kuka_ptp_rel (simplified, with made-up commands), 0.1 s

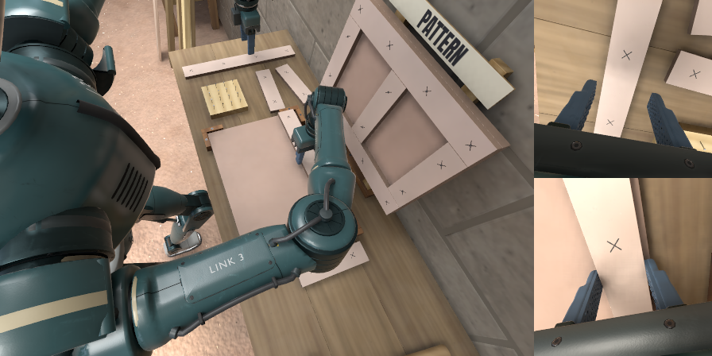R joints 87 1 -103 64 -87 79 -28, 512 27 36, -1 -4 -100, 100 0 -1, 50. L joints 103 67 -117 80 -82 76 11, 476 471 73, 0 0 -100, 0 -100 0, 61. Torso joints 352. Base. Camera 252 -263 646, 19 39 -90, 94 -34 5

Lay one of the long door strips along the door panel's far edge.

R: PTP_REL {A1 -0.20, A2 1.03, A3 0.25, A4 1.16, A5 -0.19, A6 -0.99, A7 0.11}
R: GRIP(38.4)
L: PTP_REL {A1 0.05, A2 0.03, A3 0.00, A4 0.09, A5 -0.04, A6 0.03, A7 0.07}
